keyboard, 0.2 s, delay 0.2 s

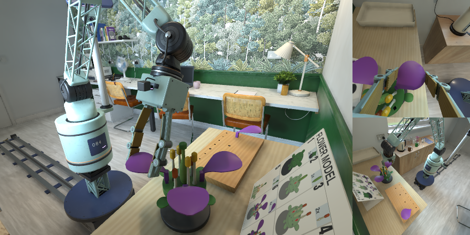R -106 299 427, -31 90 -30, -71 -1 70, 91. Camera 493, -2 37 93, 100 4 0

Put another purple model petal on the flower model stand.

> f7 x9
